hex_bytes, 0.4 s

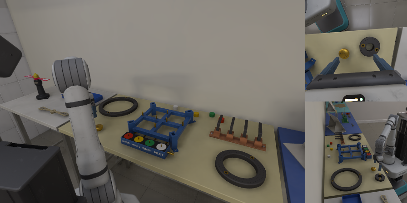R -383 460 832, 1 100 -1, -88 1 47, 107. Base. Camera 560, -2 43 90, 100 4 0

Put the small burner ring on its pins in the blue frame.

866A899177F17FA861070800800800
